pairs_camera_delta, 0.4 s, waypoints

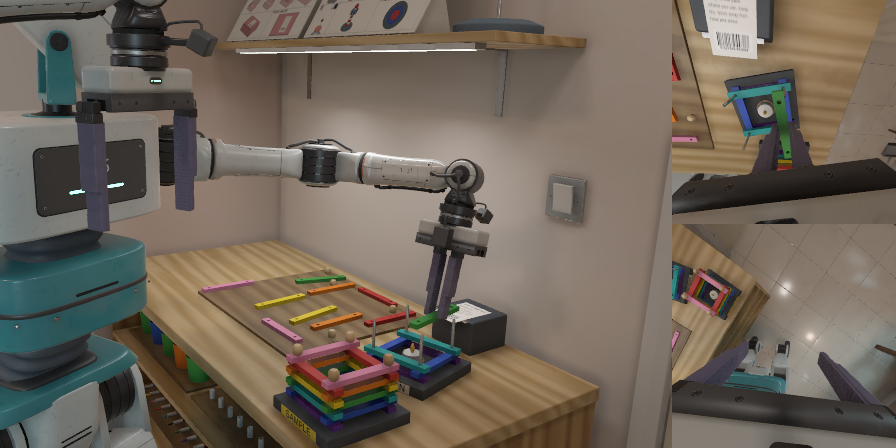R -229 -17 780, -3 97 23, -49 18 -85, 128. L 190 164 1230, -20 98 4, 74 18 -65, 17. Base. Camera 572, 3 -97 -23

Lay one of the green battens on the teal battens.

R: position x=+0 y=+0 z=+0 | L: position x=+6 y=+3 z=-5 rotation rx=+0.0 ry=+0.1 rz=-0.3 grip=-17 | base forward=+0 left=+0 turn_left=+0.0
